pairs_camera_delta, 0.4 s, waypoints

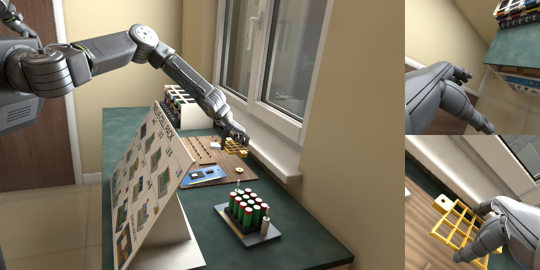R 111 41 1025, -5 93 37, 95 -7 31, 72, tips 12 -1 105, 20 84 106, 5 83 105, -9 36 47, -18 35 43. L -684 -333 1117, -6 93 37, -28 34 -90, 81, tips 13 10 103, 18 -89 104, 3 -90 105, -11 -90 102, -24 -88 86. Base. Camera 500, 6 -92 -38

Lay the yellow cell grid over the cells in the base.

R: position x=+7 y=+22 z=-163 rotation rx=+0.3 ry=-3.2 rz=-1.3 grip=-15 thumb thumb_x=+0 thumb_y=+25 thumb_z=+0 index index_x=-1 index_y=-11 index_z=+2 middle middle_x=+0 middle_y=-14 middle_z=+0 ring ring_x=+0 ring_y=-1 ring_z=+1 little little_x=+0 little_y=+0 little_z=+0 | L: position x=+1 y=+0 z=+0 rotation rx=+0.0 ry=+0.0 rz=-0.1 | base forward=+0 left=+0 turn_left=+0.0
